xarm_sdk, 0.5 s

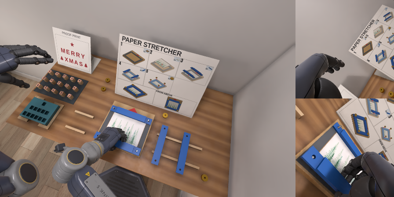R 333 40 850, 1 -28 -96, 100 4 0, 26, tips 16 26 124, 21 67 125, 4 67 125, -12 63 121, -27 64 109. L 415 304 1103, 49 -9 -87, -74 48 -47, 96, tips 15 12 123, 21 -106 124, 4 -106 125, -13 -107 122, -28 -104 102. Base. Camera 261 -104 1470, 45 12 -88, 33 -94 4
right.set_servo_cartesian([333.4, 40.0, 850.2, -180.0, 16.5, 92.1])
right.set_gripper_position(227)
right.move_thumb(15.7, 26.2, 124.2)
right.move_index(21.4, 67.2, 125.3)
right.move_middle(3.9, 66.6, 125.4)
right.move_ring(-12.0, 62.6, 121.3)
right.move_little(-27.4, 63.9, 109.2)
left.set_servo_cartesian([415.5, 303.6, 1103.4, -151.5, 9.8, -117.5])
left.set_gripper_position(850)
left.move_thumb(15.0, 12.0, 123.1)
left.move_index(21.1, -105.7, 124.2)
left.move_middle(4.0, -106.2, 125.3)
left.move_ring(-12.5, -106.9, 121.5)
left.move_little(-28.1, -104.4, 102.2)
base.move(0.0, 0.0, 0.0)

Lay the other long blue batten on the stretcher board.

right.set_servo_cartesian([333.2, 39.7, 847.8, -180.1, 16.7, 92.3])
right.set_gripper_position(96)
right.move_thumb(16.0, 36.4, 122.0)
right.move_index(21.2, 61.6, 124.1)
right.move_middle(4.1, 62.3, 124.0)
right.move_ring(-12.0, 62.4, 121.3)
right.move_little(-27.3, 64.5, 109.2)
base.move(-0.2, 0.1, 0.0)
